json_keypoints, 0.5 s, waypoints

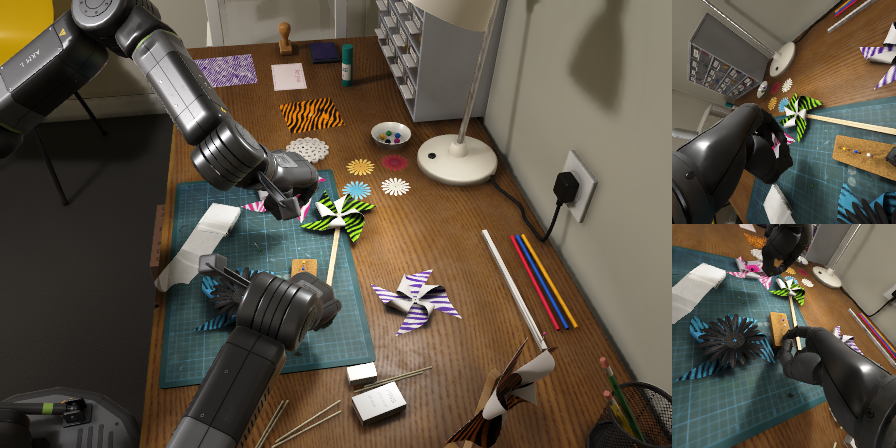R 567 -95 771, -19 18 -97, 67 74 1, 0, tips 33 78 94, 29 109 121, 5 40 64, -10 37 59, -22 38 55. L 604 85 828, -5 23 -97, -85 -51 -8, 0, tips 17 -39 106, 19 -52 108, 7 -45 65, -10 -42 57, -22 -42 52. Camera 519 -628 1454, 16 72 -68, 98 -22 0
{"right": {"points": [589.3, -116.5, 886.7, 559.9, -102.5, 770.8, 573.3, -87.6, 771.0], "thumb": [32.5, 77.8, 94.1], "index": [29.0, 109.3, 120.6], "middle": [5.2, 40.1, 63.7], "ring": [-9.8, 37.3, 58.5], "little": [-22.1, 37.9, 54.6]}, "left": {"points": [609.2, 57.3, 945.1, 595.0, 80.0, 827.6, 612.1, 90.2, 829.3], "thumb": [17.3, -38.7, 106.4], "index": [19.0, -52.0, 107.9], "middle": [6.6, -44.8, 64.6], "ring": [-10.4, -42.2, 57.1], "little": [-21.6, -41.6, 52.1]}}

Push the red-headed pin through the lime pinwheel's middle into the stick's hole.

{"right": {"points": [589.8, -116.5, 884.5, 559.8, -103.1, 768.6, 573.2, -88.2, 768.6], "thumb": [32.7, 77.6, 94.2], "index": [27.7, 105.3, 122.6], "middle": [5.8, 40.7, 63.6], "ring": [-9.7, 37.6, 59.0], "little": [-22.0, 38.0, 54.5]}, "left": {"points": [612.0, 34.5, 931.8, 601.8, 77.5, 819.8, 622.0, 81.3, 821.3], "thumb": [17.6, -41.9, 105.0], "index": [20.0, -47.2, 104.9], "middle": [6.5, -44.8, 64.6], "ring": [-10.6, -42.4, 56.8], "little": [-20.7, -40.8, 52.7]}}
